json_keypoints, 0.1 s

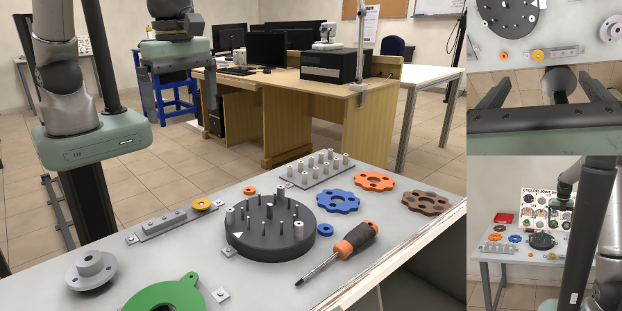R 541 127 240, 0 0 -100, 0 -100 0, 110. Base. Camera 1055 -118 389, -76 51 -40, 58 81 -6
{"arm": {"points": [541.2, 127.3, 360.4, 540.7, 191.9, 240.2, 540.7, 61.9, 240.7]}, "base": [0.0, 0.0, 0.000]}

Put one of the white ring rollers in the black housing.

{"arm": {"points": [561.8, 172.1, 335.4, 561.9, 237.0, 215.4, 561.8, 107.0, 215.5]}, "base": [-0.1, 0.0, 0.000]}
